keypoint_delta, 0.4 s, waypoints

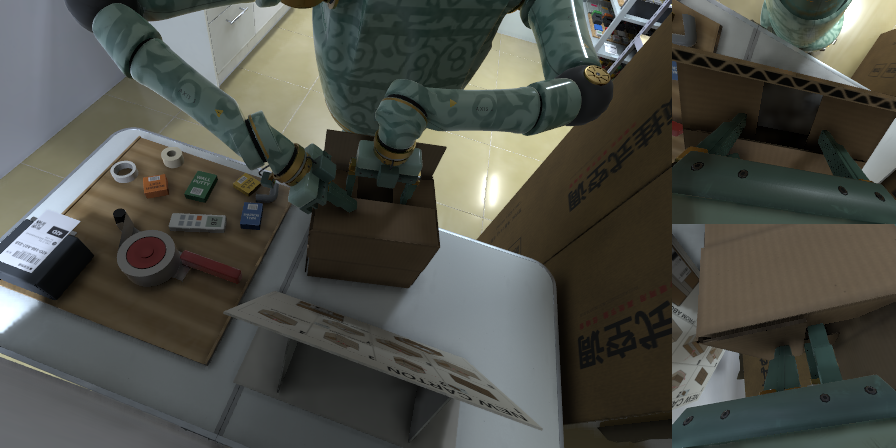R 87 519 401, 79 61 -6, 7 1 100, 0. L 146 539 443, 0 100 0, 100 0 -8, 100. Base. Camera 723, 10 82 56, 99 -12 0

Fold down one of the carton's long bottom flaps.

R500504500499502496500501505 L500497499496501499506501500 B500500500
